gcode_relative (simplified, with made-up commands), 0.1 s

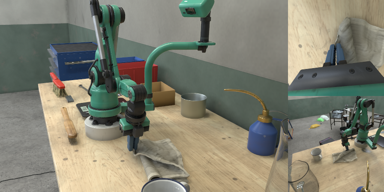R 176 78 32, -24 -7 -97, -30 95 1, 4. Camera 881 23 410, -94 12 -30, 13 99 -1

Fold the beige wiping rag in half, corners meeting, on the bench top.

G91 G1 X-5.2 Y11.0 Z11.3 A1.1 B-1.7 C2.9 S5.0
